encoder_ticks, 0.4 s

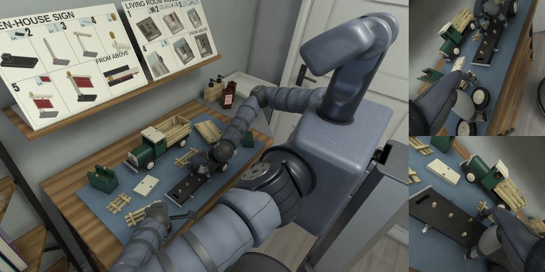R joints 70 15 -108 111 28 -89 103, 431 7 46, 0 -8 -100, 100 3 0, 88, tips 15 -5 125, 23 99 125, 6 99 125, -10 40 66, -22 39 59. L joints 47 80 -90 126 33 -27 35, 367 263 32, 0 -1 -100, -80 60 0, 74, tips 15 -2 125, 24 -91 125, 7 -92 125, -10 -40 66, -22 -39 60. Torso joints 797. Base. Camera -21 541 820, 49 -60 -63, -75 -66 5
2845,2220,823,3312,2365,1032,3225,88,15,-5,125,23,99,125,6,99,125,-10,40,66,-22,39,59,2581,2961,1021,3481,2422,1738,2449,74,15,-2,125,24,-91,125,7,-92,125,-10,-40,66,-22,-39,60,797,0,0,2048

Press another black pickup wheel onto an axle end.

2836,2220,819,3304,2354,1039,3226,76,15,-2,124,23,95,125,6,96,125,-10,40,67,-21,39,59,2573,2955,1021,3472,2409,1744,2457,66,15,-5,125,24,-89,125,7,-89,125,-10,-40,66,-21,-39,59,797,0,0,2048
